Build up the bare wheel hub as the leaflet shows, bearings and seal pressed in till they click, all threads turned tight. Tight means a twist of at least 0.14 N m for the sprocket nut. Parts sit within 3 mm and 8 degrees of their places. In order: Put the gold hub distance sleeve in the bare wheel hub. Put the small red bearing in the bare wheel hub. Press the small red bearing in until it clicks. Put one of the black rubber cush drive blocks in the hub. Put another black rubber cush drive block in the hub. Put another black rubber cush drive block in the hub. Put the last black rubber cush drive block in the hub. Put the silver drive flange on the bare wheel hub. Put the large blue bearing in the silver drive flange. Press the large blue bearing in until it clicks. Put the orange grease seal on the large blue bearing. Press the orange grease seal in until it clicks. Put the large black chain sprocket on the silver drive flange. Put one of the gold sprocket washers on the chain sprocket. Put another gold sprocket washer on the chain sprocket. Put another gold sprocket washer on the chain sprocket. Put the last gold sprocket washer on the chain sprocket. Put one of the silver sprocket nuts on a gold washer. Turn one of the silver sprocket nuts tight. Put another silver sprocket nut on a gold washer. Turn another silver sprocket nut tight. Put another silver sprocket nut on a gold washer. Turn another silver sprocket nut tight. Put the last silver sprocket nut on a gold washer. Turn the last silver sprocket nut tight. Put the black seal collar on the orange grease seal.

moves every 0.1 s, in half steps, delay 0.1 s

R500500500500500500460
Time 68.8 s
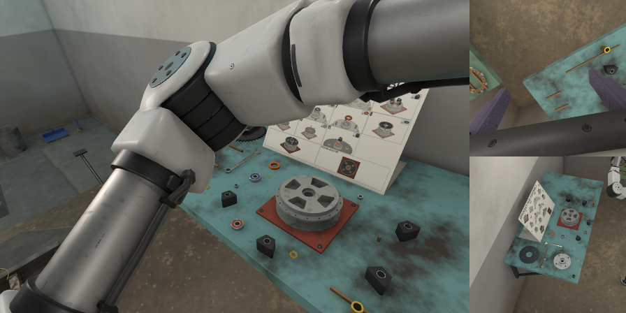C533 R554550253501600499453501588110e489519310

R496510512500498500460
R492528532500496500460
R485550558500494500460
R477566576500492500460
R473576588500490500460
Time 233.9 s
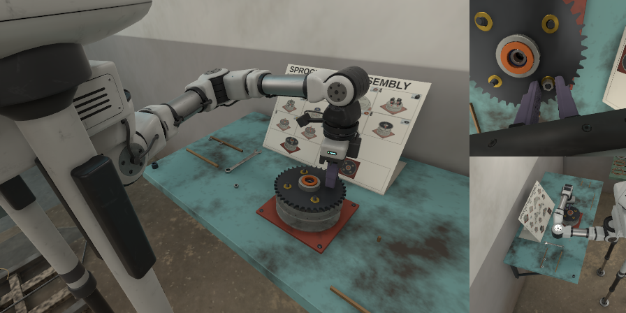C533 R550597367501600500549500587020e482553426

R499500502500474500500
R499500502500432500500
R500500500500400500500
R500500500500386500500
R500500500500384500500e501492498
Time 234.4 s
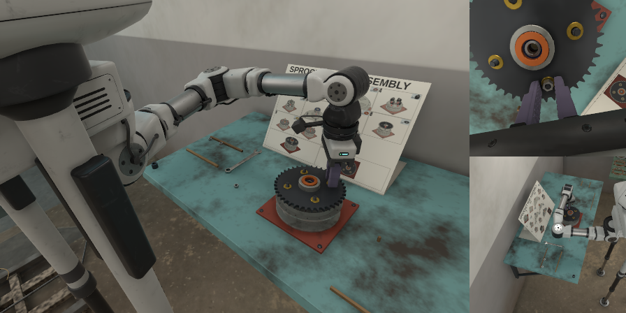C533 R550597367501600500491500600020e482551426

R500500500500384500500
R500500500500386500500
R500500500500386500500
R500500500500384500500e496494503
R502500501501384498500
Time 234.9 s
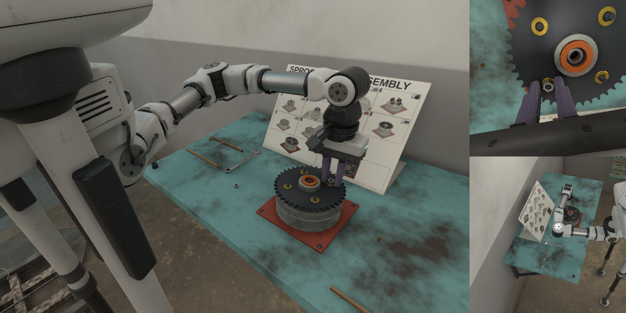C533 R550597367500600500411500546020e482549425

R502500501501386498500
R500500500500386500500
R497500501498384499500
R500500500498384499500
R500500500501386498500
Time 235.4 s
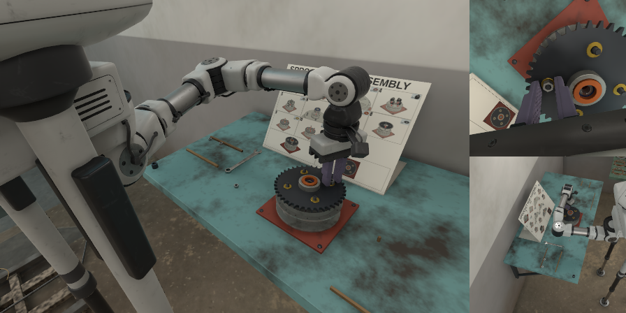C533 R550598367500600500414500449020e481545426

R500500500500386500500
R500500500500384500500e498488499
R499500502500384500500
R500500500501386498500
R500500500501386498500
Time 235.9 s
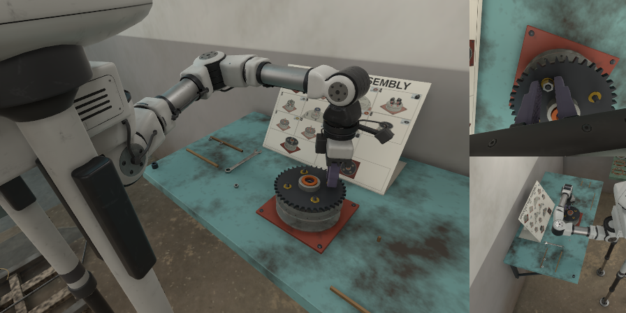C533 R550598367500600500497500400020e480541425

R500500500500384500500
R500500500500384500500
R500500500500384500500
R500500500500386500500e497480496
R500500500500386500500
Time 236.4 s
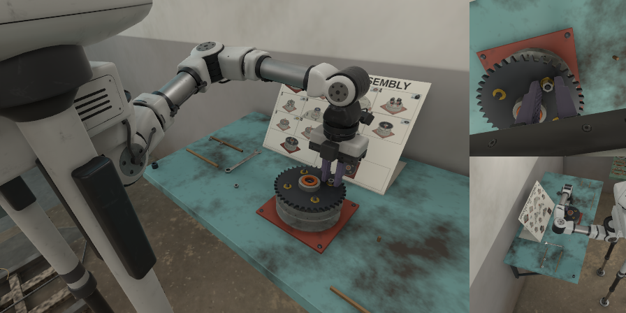C533 R550598367500600500583500444020e480535424

R500500500501386498500
R500500500501408498500
R500500500500452500500
hold
R500500500500498500500
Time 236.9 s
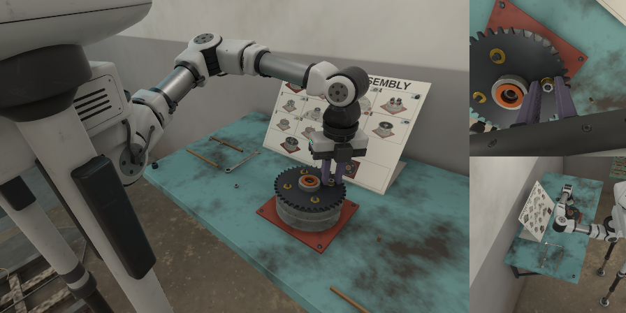C533 R550598367500600500600500502020e479531423

hold
hold
R500500500500502500480
hold
hold
hold
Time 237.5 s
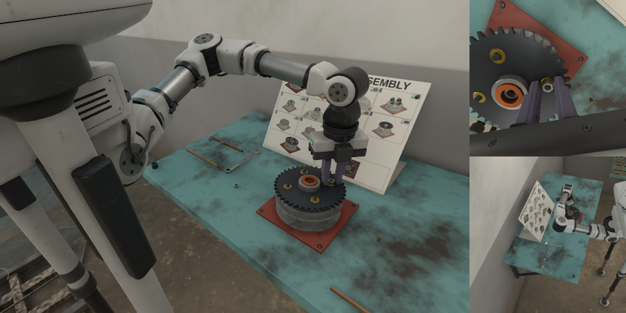C533 R550598367501600500600499502020e479531423

hold
hold
R500500500500506500500
R500500500500544500500
R500500500500584500500e503526506
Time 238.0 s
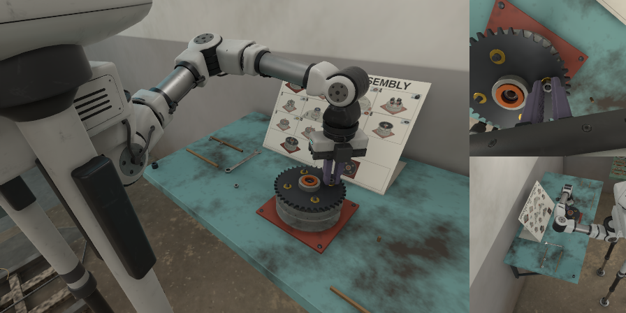C533 R550598367500600500600500491012e479531423

R501500498500608500500
R500500500499612502500
R500500500499612502500
R500500500499612502500
R500500500500612500500
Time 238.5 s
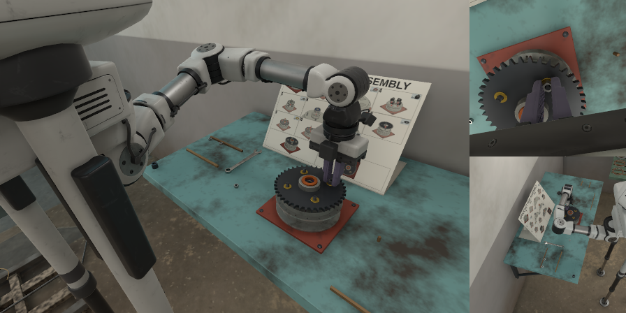C533 R550598367501600500549500413012e480538425

R500500500500614500500
R500500500499614502500e506526501
R500500500499612502500
R500500500500612500500
R500500500500612500500
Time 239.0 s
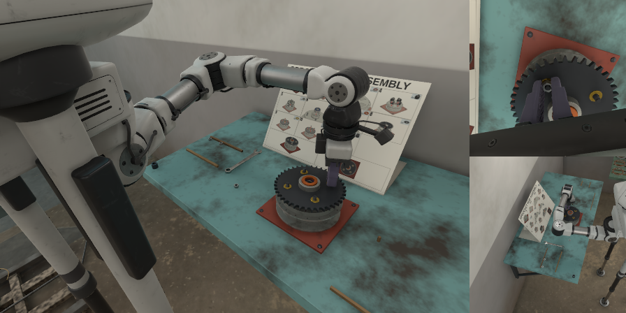C533 R550598367501600500455500411012e481543425

R500500500500612500500
R500500500500612500500
R500500500502614501500
R500500500502614501500e504520500
R500500500502614501500
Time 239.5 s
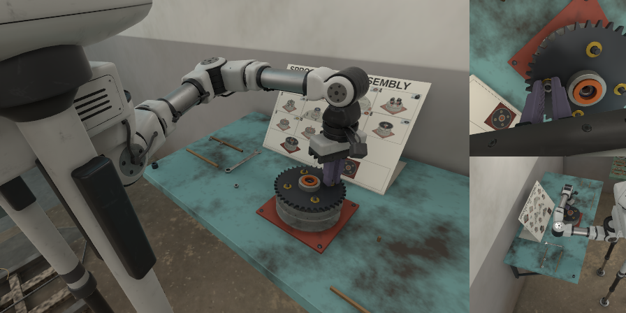C533 R550598367501600500401501489012e481547426

R502500501499612502500
R502500501499612502500
R502500501500612500500
R502500501500612500500
R502500501500612500500
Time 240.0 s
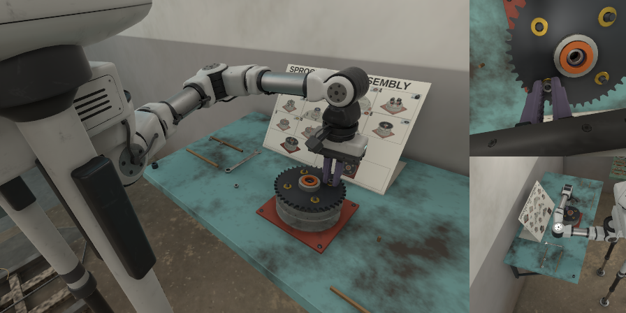C533 R550598367500600500436501577012e481550426

R502500501500614500500
R503500499500614500500e506512497
R503500499500614500500
R503500499500608500500
R502500501500572500500
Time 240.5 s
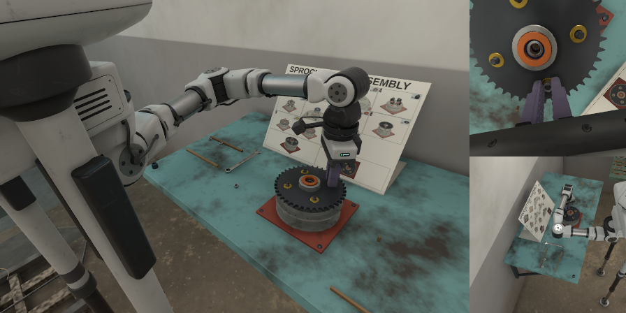C533 R550598367500600500526500597012e482553426

hold
hold
R500500500501504498500
hold
hold
R499500502500504500510
R499500502500504500509
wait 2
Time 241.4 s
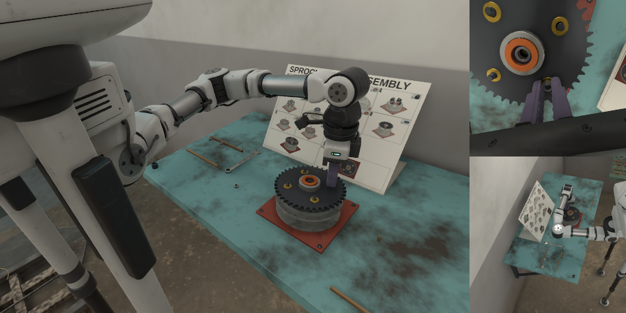C533 R550598367500600499538500592012e482553426

hold
hold
R501492498
R501478498
R500474500
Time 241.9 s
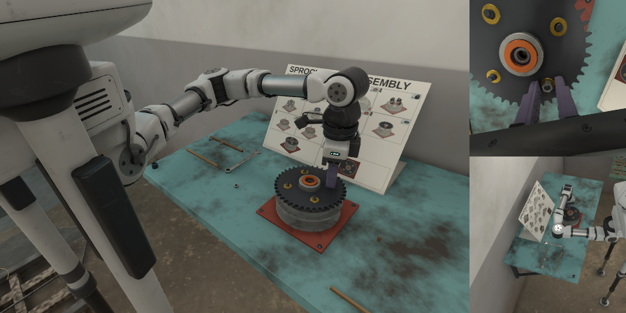C533 R550597367500600500539500592021e482552425

R500484500
hold
hold
hold
R486482509500500500505
R468468517e467466514
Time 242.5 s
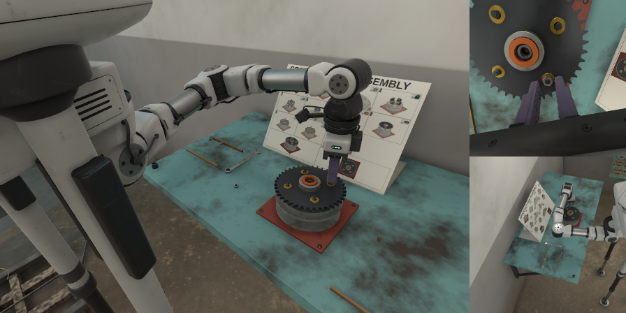C533 R550594367500600500539500592021e482551426

R438470530e435458528
R413488539
R397504547
R397514549
R397520547
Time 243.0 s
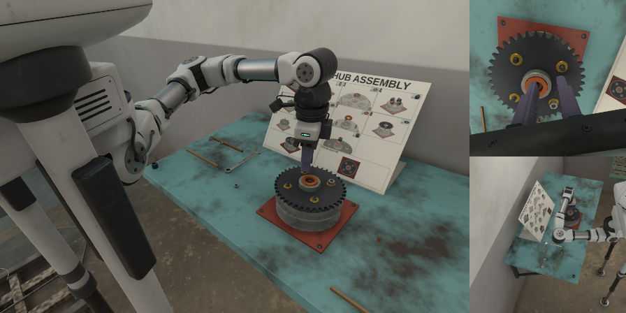C533 R531590376501600500539500592026e459547435

R403522545500494500500
R417520540500466500500
R434518530499434502500
R449514523499412502500
R457514520501402503500
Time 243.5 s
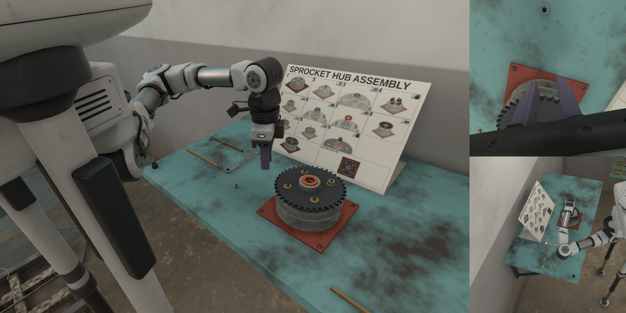C533 R510595386501600500510500599026e435550438

R463514519502398501500
R466514516500396500500
R467514514500396500500
R469514515498396499500
R470516513500398500500
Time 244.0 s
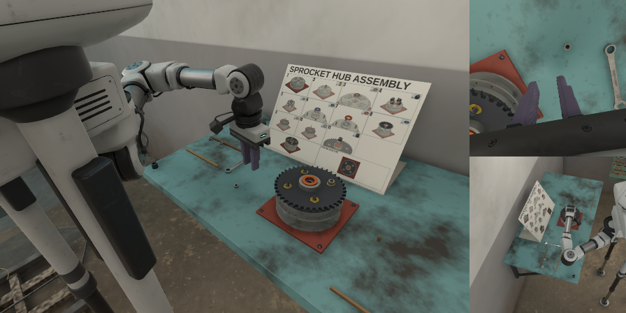C533 R501599390500600501429500570026e422546436

R470520513500398500500
R471522512500396500500
R473526513500396500500e462498491
R475530514500396500500
R478536511500400500500
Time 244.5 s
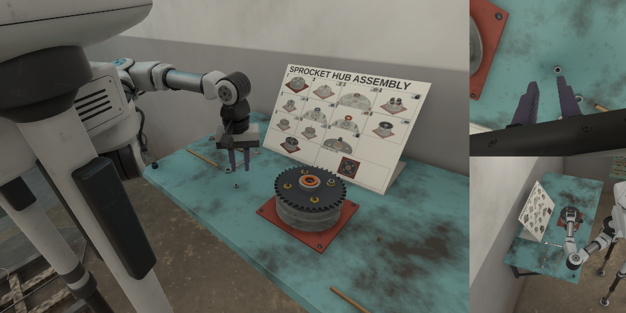C533 R494604394500600501401500487026e412544434

R485540508501408498500
R491542504501424498500
R495528502500454500500
hold
R500500500
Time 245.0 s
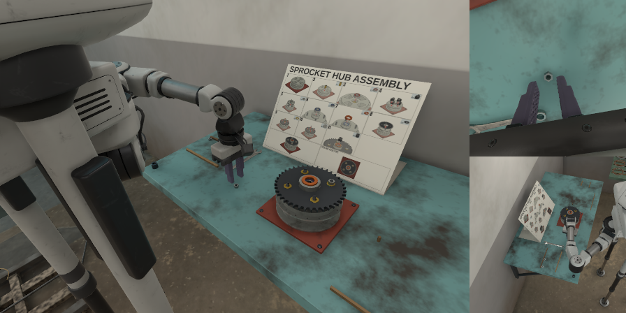C533 R491613396500600501428501431026e409544433

hold
hold
R500520500500522500500
R500538500500540500500
R501542498498534499500
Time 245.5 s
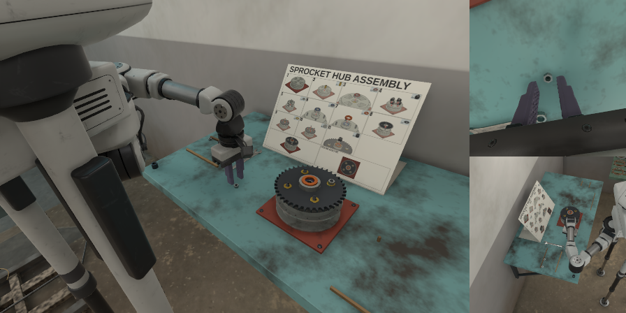C533 R491617396500600501419500442026e410546434

R501530498
R500516500
hold
hold
R500504500500500500474
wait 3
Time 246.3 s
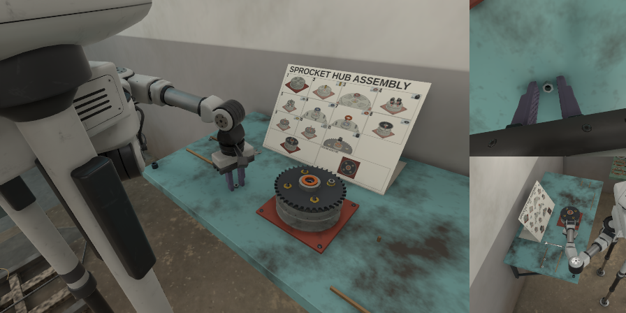C533 R491620395500600500415501447026e410549434

hold
hold
R500500500500498500500
R500482500500490500500
R503458499500476500500
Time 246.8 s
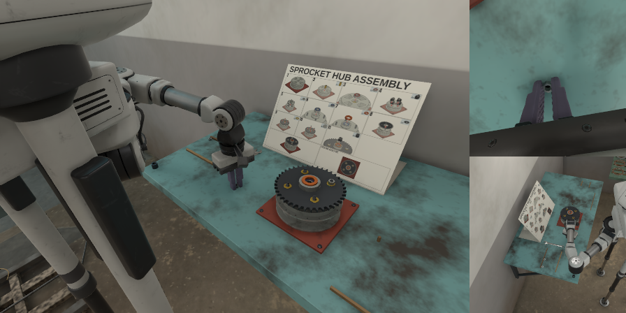C533 R491620395500600500416500446012e410548434

R512434491500448500500
R523424483500420500500
R535428473500404500500
R540440467500398500500
R545452463500398500500
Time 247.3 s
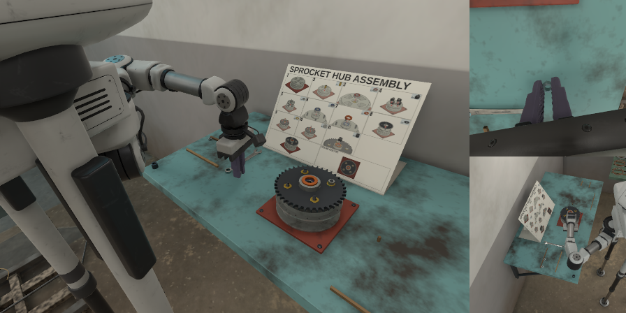C533 R496604391501600500460501408012e418536434

R549462460500398500500
R551468459500398500500e574456497
R552472458501398498500e577482500
R553476456501398498500e580490500
R556478455501398498500e585498498
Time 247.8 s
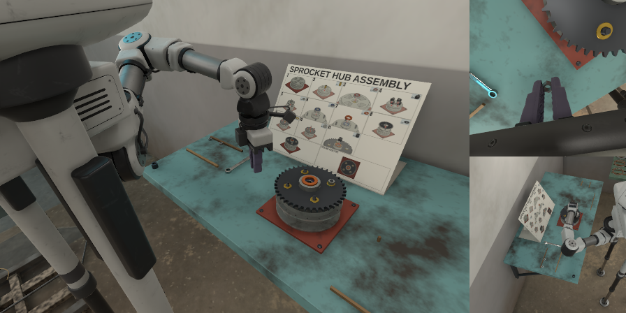C533 R508595381501600501546500411012e438527433

R563480450500398500500e593504496
R565488446499402497500e595504488
R553506456501422498500e576496486
R534520471501446498500
R517518486500472500500
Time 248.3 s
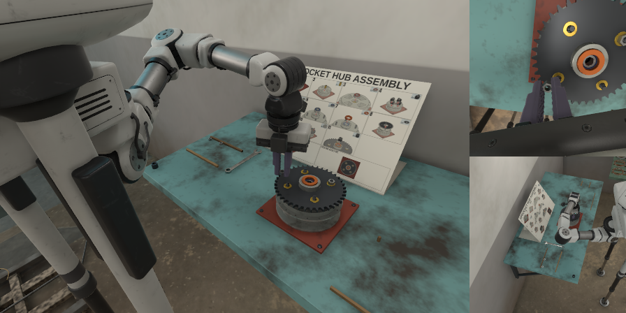C533 R523593369500600501595500470012e458527430

hold
hold
hold
hold
R500506500
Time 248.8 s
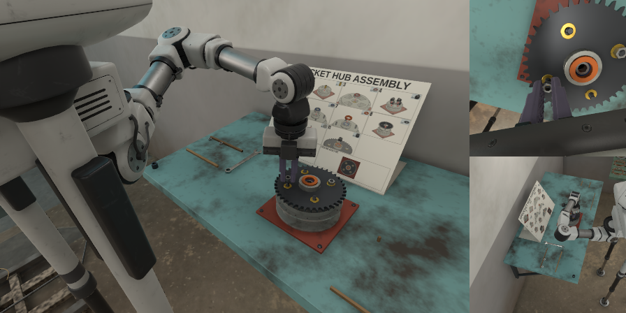C533 R524594368500600501598500478012e459526430

R499510497
R499510497
R500508500
R499508502
R500508500
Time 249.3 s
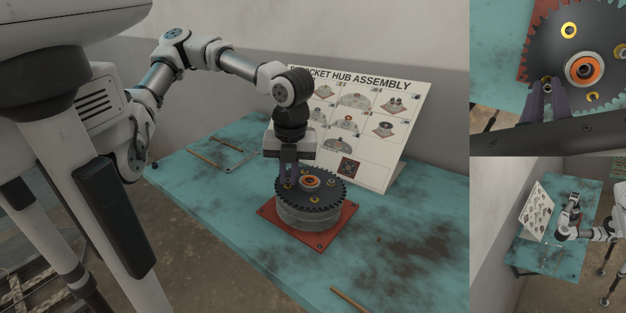C533 R524596368500600501597500478012e460527430

R500508500
R500506500
hold
hold
R500504500500542500500
R500502500500586500500
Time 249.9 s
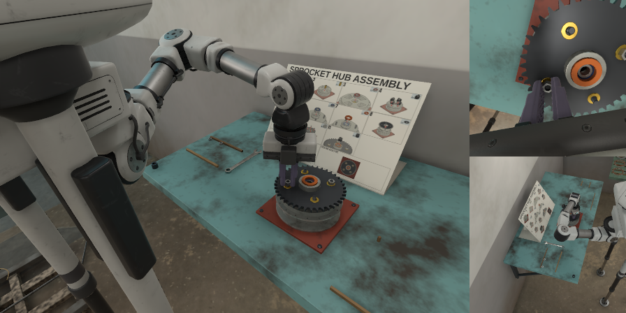C533 R524597368501600501597500476012e460528430

R500502500500610500500
R502502501499614502500e506540510
R502500501499614502500
R502500501500614500500
R502500501500612500500
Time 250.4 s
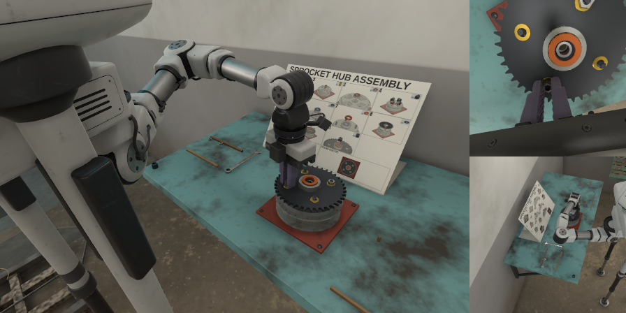C533 R524597368501600501537500407012e461537432

R502500501500612500500
R502500501500612500500e507536504
R502500501500612500500
R502500501499612502500
R502500501502612501500
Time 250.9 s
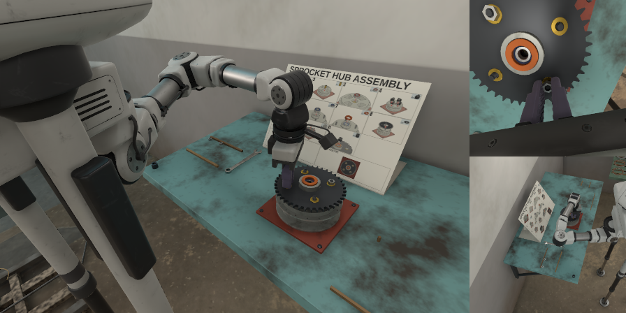C533 R524597368501600500444501417012e462544434

R502500501500612500500
R502500501500614500500
R503500499500612500500e510528499
R503500499500612500500
R503500499500612500500
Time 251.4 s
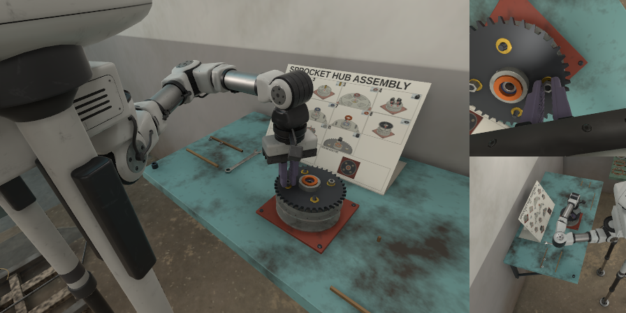C533 R524597368501600500400501501012e463551434

R503500499502612501500
R502500501502612501500e500488500
R502500501500612500500
R503500499500612500500
R503500499502612501500
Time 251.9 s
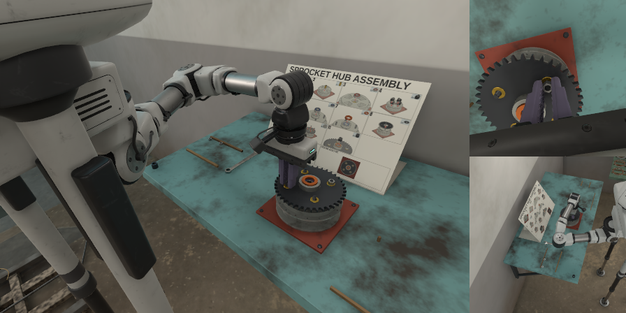C533 R524597368501600500445501584012e463552434

R503500499502612501500e504504500
R503500499500612500500e499476497
R502500501500612500500
R502500501500606500500
R503500499500570500500
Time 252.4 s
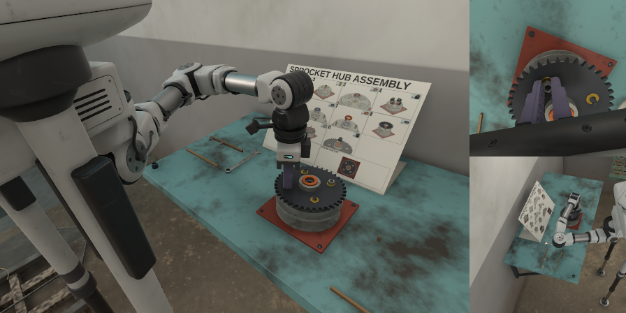C533 R524597368500600500539500592012e463551434

hold
R503500499500504500500
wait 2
R503500499500500500510
R503500499500498500508
R503500499500498500500
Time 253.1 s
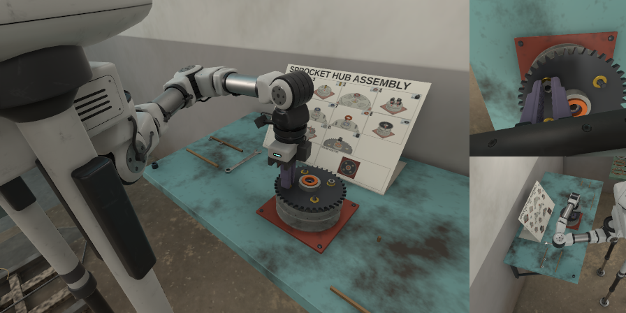C533 R524597368500600500558500582012e464552434

hold
R500500500
hold
R498500499500476500500
R500500500500434500500
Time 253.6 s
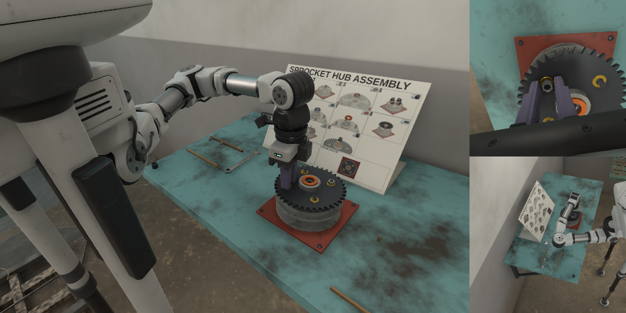C533 R524597367500600500553500585020e464551434

R500500500500400500500
R500500500500386500500
R500500500500384500500
R499498502500384500500
R500498500501384498500
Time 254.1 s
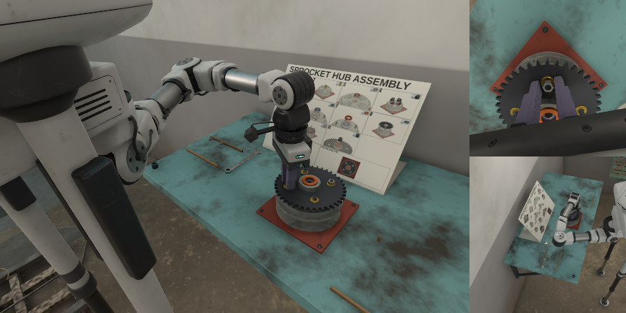C533 R524597368500600500462500593020e463545433

R500500500501386498500
R500500500500386500500
R500500500498384499500
R500498500498384499500
R500500500500386500500
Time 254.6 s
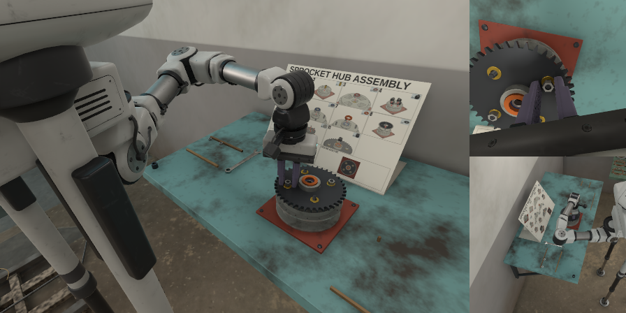C533 R524597367501600500402501517020e461538433

R499500502500386500500
R500500500500384500500
R500498500501384498500
R500498500501386498500
R500500500500386500500e494474494
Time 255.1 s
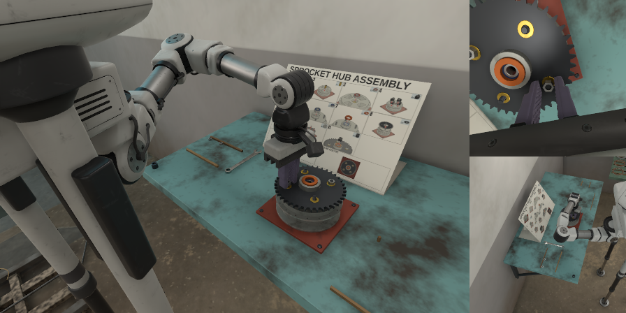C533 R524597367501600500432501426020e460528430

R499500502500384500500e499504502
R500500500500384500500
R500500500500386500500e499502502
R500498500501386498500e501508503
R500500500501384498500
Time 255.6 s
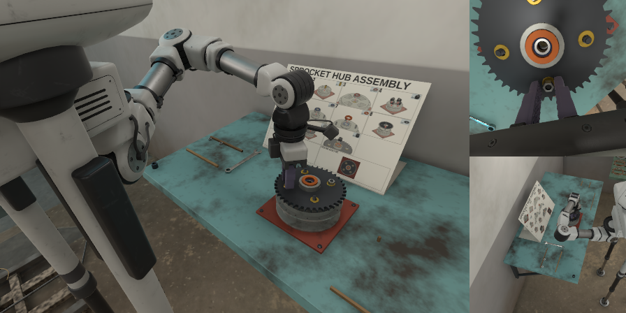C533 R524597368500600500526500403020e460528430

R500500500500384500500e502504501
R500500500500386500500e502504501
R500500500500386500500e498496499
R500500500501384498500e499504502
R500498500500408500500
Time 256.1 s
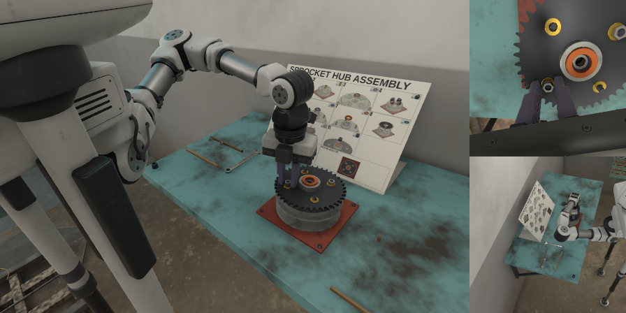C533 R524597368501600500596500471020e459528430

R500500500500452500500
hold
R501500498
hold
R500500500500500500480
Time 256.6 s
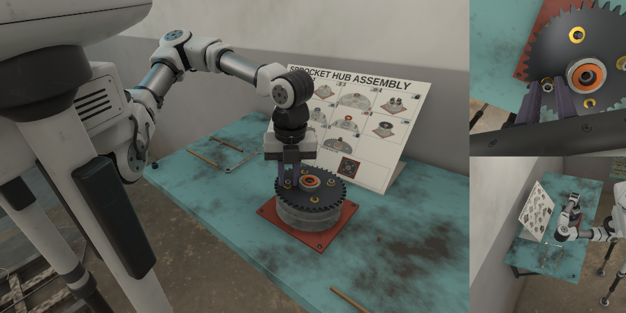C533 R524597368500600500600500492020e460528430

hold
hold
hold
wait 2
R500500500500508500500e501510503
R500500500500546500500e503522506
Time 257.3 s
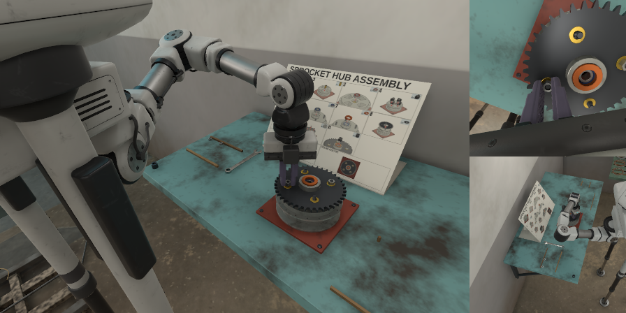C533 R524597368501600500600500491012e460529430

R500500500500586500500
R500500500500610500500
R500500500500614500500
R500500500499616502500e504538509
R500500500499616502500
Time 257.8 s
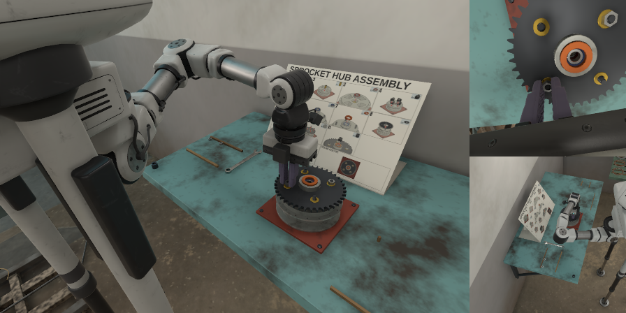C533 R524597368501600500564500423012e461537432

R500500500500614500500
R500500500500614500500
R500500500500616500500e504532505
R500500500500616500500
R500500500502616501500
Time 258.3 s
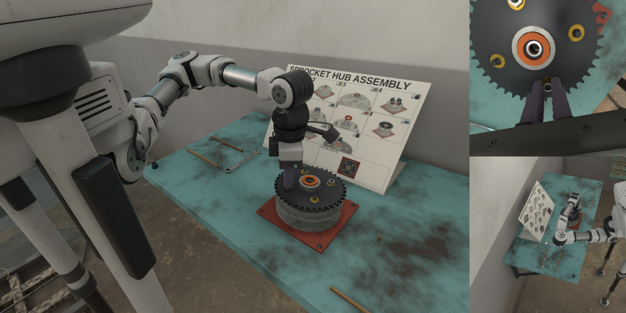C533 R524597368501600500468500405012e462545434

R500500500502616501500
R500500500502616501500e505528503
R502500501500614500500
R502500501502614501500
R502500501502614501500
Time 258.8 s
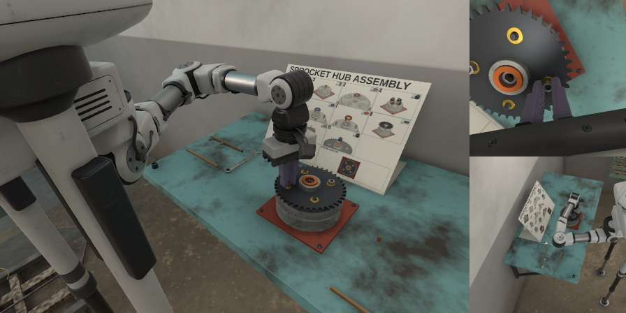C533 R524597367501600500403501476012e463551434

R502500501500616500500e497494501
R502500501500616500500e495486502
R502500501502616501500
R502500501500614500500
R502500501500614500500
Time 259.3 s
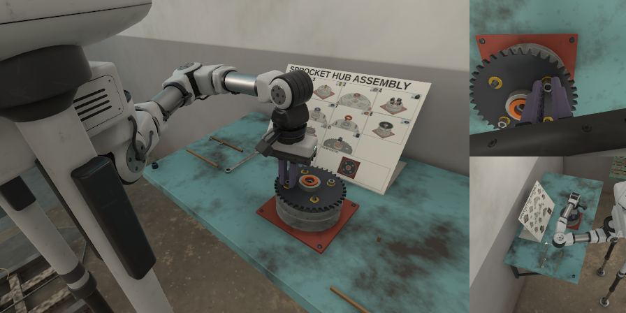C533 R524597368501600500428500570012e463551434

R502500501502616501500e500488500
R502500501500616500500
R502500501500616500500
R503500499502616501500
R503500499500608500500
